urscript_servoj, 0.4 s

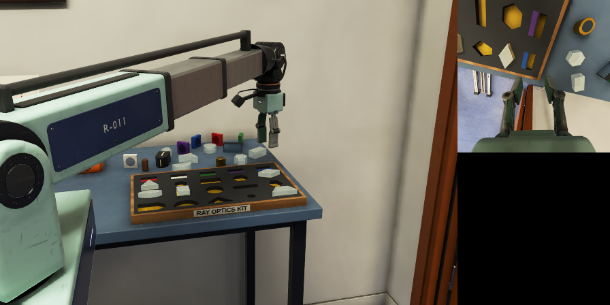R joints -49 92 177 175 0 -92 32, 581 614 97, 0 0 -100, -30 95 0, 42. Torso joints 628. Base. Camera 235 -493 462, 20 92 -33, 98 -21 -2
servoj([-0.8588, 1.6033, 0.177, 0.175, -0.0034, -1.6051, 0.5554])
rq_move(144)
set_torso([0.628])
set_base([0.000, 0.000, 0.0000])

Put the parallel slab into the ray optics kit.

servoj([-0.9346, 1.5944, 0.227, 0.225, -0.0016, -1.5951, 0.4219])
